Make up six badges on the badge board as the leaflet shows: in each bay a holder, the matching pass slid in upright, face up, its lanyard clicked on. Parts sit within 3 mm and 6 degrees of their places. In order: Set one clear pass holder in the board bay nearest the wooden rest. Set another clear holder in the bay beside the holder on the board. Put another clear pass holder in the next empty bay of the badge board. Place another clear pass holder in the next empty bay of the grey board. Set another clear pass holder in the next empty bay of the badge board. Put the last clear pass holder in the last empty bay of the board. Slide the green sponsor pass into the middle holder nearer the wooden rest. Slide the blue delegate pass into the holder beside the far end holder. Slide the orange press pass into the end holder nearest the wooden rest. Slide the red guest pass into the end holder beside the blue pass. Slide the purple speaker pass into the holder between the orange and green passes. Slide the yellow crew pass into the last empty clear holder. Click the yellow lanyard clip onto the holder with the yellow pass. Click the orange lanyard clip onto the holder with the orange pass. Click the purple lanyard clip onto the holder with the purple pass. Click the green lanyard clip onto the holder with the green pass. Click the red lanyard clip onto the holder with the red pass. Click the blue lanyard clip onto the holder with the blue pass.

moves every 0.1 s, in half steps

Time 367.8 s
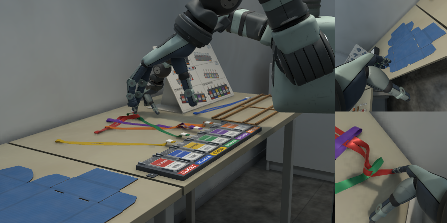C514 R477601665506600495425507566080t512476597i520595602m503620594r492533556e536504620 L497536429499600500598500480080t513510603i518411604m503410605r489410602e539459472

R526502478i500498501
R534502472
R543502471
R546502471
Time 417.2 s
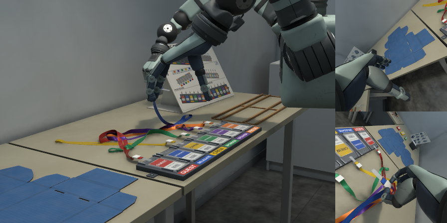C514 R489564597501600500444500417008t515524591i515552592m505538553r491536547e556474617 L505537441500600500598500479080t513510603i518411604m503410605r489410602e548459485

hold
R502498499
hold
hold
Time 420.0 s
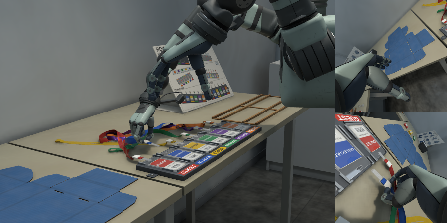C514 R482597553501600499444500417008t515524591i515552592m505538553r491536547e535496591 L505536441500600500598500479080t513510603i518411604m503410605r489410602e547459485

R539512486
R524508492
hold
hold
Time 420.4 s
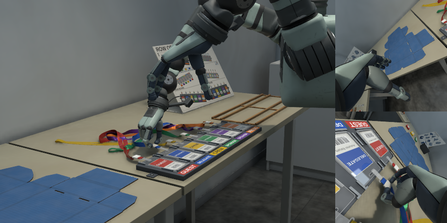C514 R487599551501600500444500417008t515524591i515552592m505538553r491536547e536495589 L505536441500600500598500479080t513510603i518411604m503410605r489410602e547459485

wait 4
R502498503
hold
hold
hold
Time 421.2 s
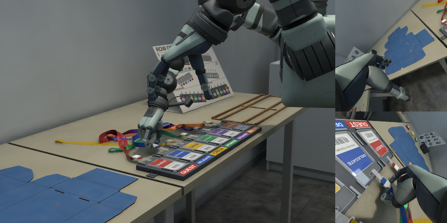C514 R487599551501600499444500417008t515524591i515552592m505538553r491536547e536495589 L505536441500600500598500479080t513510603i518411604m503410605r489410602e547459485

R501500502500498503500
R502504503501496504500
R502508503
R503510500
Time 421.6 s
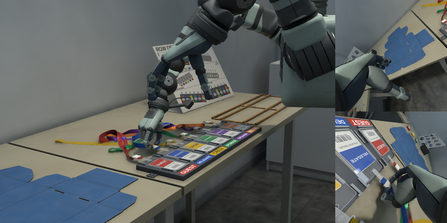C514 R487600551499600500446499416008t515524591i515552592m505538553r491536547e536495589 L505536441500600500598500479080t513510603i518411604m503410605r489410602e547459485

R503506500
hold
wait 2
Rt500504499i500496498
Rt500501500i500499500
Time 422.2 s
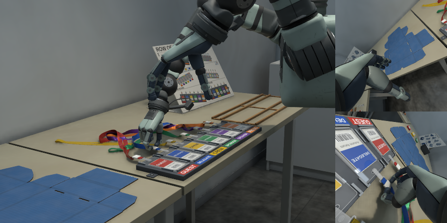C514 R487601551499600500445499416007t515524591i515552592m505538553r491536547e535496589 L505536441500600500598500479080t513510603i518411604m503410605r489410602e547459485

Rt500499500i500501500
hold
Rt500499500i500501500
Rt500498500i500502500
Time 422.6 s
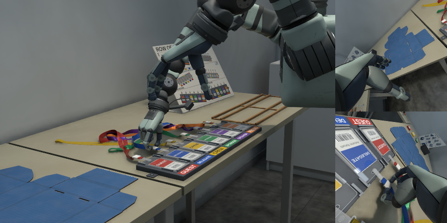C514 R487601551499600500446499416009t515523591i515553592m505538553r491536547e535496589 L505536441500600500598500479080t513510603i518411604m503410605r489410602e547459485

Rt500495500i500504500
Rt499495500i499506500m500499504r500499503
Rt499497500m500498506r501498505
Rt499500500m500499507r501498506
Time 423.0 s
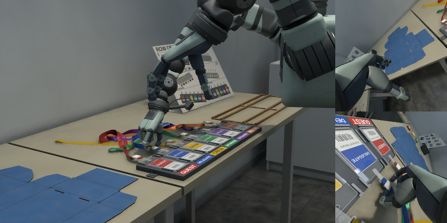C514 R487601551499600500446499416016t514519591i514558592m505537556r491535550e535496589 L505536441500600500598500479080t513510603i518411604m503410605r489410602e547459485

R501498502t500501500m500500505r500499505
R502494503m500501504
R502488503r500500502
R502480503
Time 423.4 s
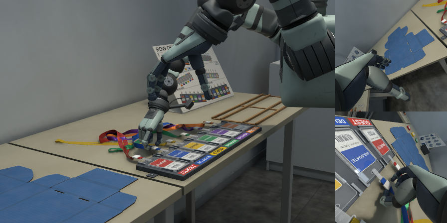C514 R487600552499600500446499416016t514519591i514559592m505537561r491534555e536495590 L505536441500600500598500479080t513510603i518411604m503410605r489410602e547459485

R504478502m500500501
R504486502
hold
hold
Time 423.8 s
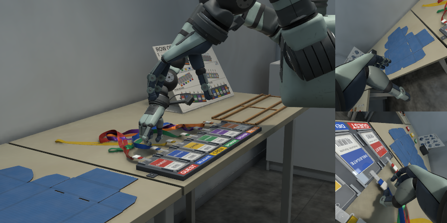C514 R487597552499600500446499416016t514519591i514559592m505537562r492534555e537493590 L505536441500600500598500479080t513510603i518411604m503410605r489410602e547459485

R508498497t500501500i500499500
R514498492t500505500i500495500e501498502
R517500490e501498504
R518500491i501495500e500498507
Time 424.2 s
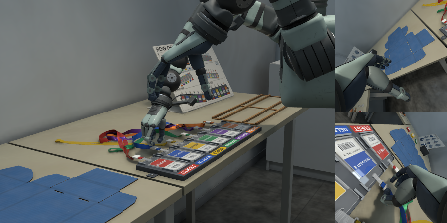C514 R489597550499600500445499416010t514523591i514555592m505537562r492534555e537492590 L505536441500600500598500479080t513510603i518411604m503410605r489410602e547459485

R517500490i501495500e501498504
R517500490500502500500t501502500i501495500e501498504
R519500489i500495500e501498502
R518500491t500503500i500495500
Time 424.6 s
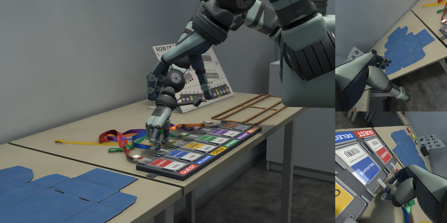C514 R493598548499600500445499417005t515526591i515549592m505537562r492534555e537492591 L505536441500600500598500479080t513510603i518411604m503410605r489410602e547459485

R517500490t500503500i501495500
R517500490t500503500i501495500
R517502493502500499500t500504499i501495499
R512506496t500504499
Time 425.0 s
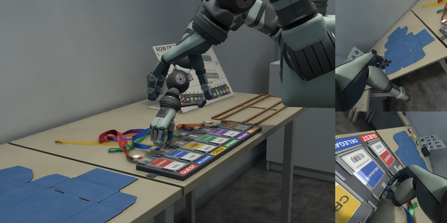C514 R496598546500600501445500417000t515529591i516544592m505537562r492534555e538491589 L505536441500600500598500479080t513510603i518411604m503410605r489410602e547459485

R508510497t500504500
R506514498t500504500
R503518500t500504500
R501522502t500505500
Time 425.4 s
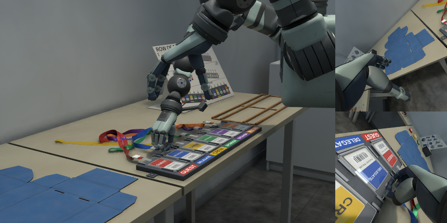C514 R496601545500600500445500417000t515533590i516542591m505537562r492534555e537493588 L505536441499600500598500479080t513510603i518411604m503410605r489410602e547459485

R502524503t500504498i500496498
R502530503t502512493i502489493m500500498r500501498e487528512
R502530503t504520487i504482487m500500497r500500497
Rt504522486i504481486
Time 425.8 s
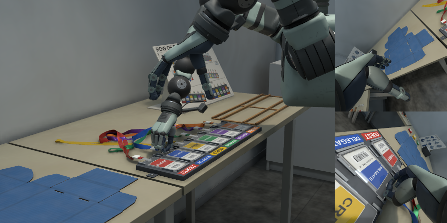C514 R496601545499600499445499417000t515533588i517541589m505537560r492534553e536494590 L505536442499600500598501479080t513510603i518411604m503410605r489410602e547459485

Rm500500497r500500498
Ri504482486r500500498
R506524505t504521487m500500498r500500498
R506508505t502514492i502490492m500499500r500500499
R506492505t501500500i499505500m500500502r500500503
